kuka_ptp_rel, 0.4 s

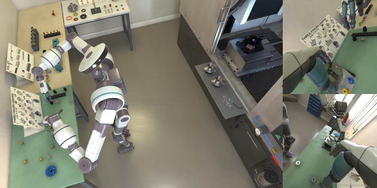R joints 68 68 -70 109 107 -62 -54, 543 -270 193, 0 0 -100, 8 100 0, 106, tips 21 -7 154, 29 117 157, 6 122 155. L joints 47 40 -57 124 35 -75 36, 550 28 142, 3 -1 -100, -85 53 -3, 85, tips 21 -5 154, 30 -111 155, 6 -110 154. Torso joints 568. Base. Camera -76 993 1805, -11 -52 -84, -96 28 -5

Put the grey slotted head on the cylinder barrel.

R: GRIP(106.0)
L: PTP_REL {A1 -0.78, A2 0.01, A3 -0.29, A4 -0.52, A5 -0.82, A6 0.93, A7 -0.16}
L: GRIP(70.8)
